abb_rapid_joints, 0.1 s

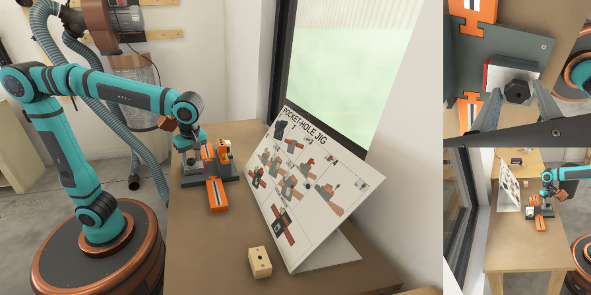R joints 9 -7 110 8 84 -136, 551 -52 75, -10 15 -98, -82 -58 -1, 45. Camera 684 -712 512, -2 86 -50, 100 0 -4
MoveAbsJ [9.4,-7.0,110.0,7.6,83.9,-135.9], vmax, fine, tool0;
g_MoveTo 44.8;

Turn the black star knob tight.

MoveAbsJ [9.3,-6.9,109.9,7.3,84.2,-136.6], vmax, fine, tool0;
